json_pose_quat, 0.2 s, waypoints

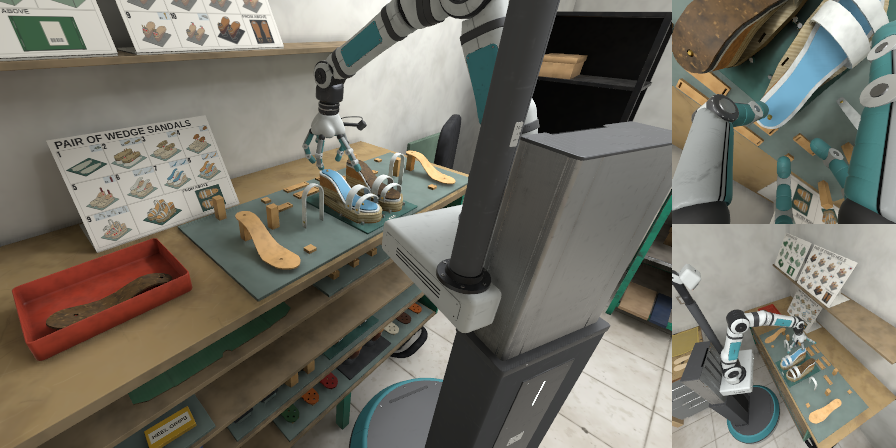R 555 194 164, 11 -1 -99, -18 98 -3, 66, tips 0 -41 147, 113 -36 129, 25 33 147, -24 33 146, -113 -36 129. Base. Camera -402 577 543, 79 -35 -51, -39 -92 2
{"arm": {"position": [0.555, 0.194, 0.164], "rotation": [0.053, -0.092, 0.994, -0.009], "gripper": 0.066, "thumb": [0.000, -0.041, 0.147], "index": [0.113, -0.036, 0.129], "middle": [0.025, 0.033, 0.147], "ring": [-0.024, 0.033, 0.146], "little": [-0.113, -0.036, 0.129]}, "base": [0.000, 0.000, 0.000]}

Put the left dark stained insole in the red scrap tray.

{"arm": {"position": [0.573, 0.143, 0.168], "rotation": [0.066, -0.144, 0.987, -0.011], "middle": [0.025, 0.034, 0.147], "little": [-0.114, -0.037, 0.129]}}
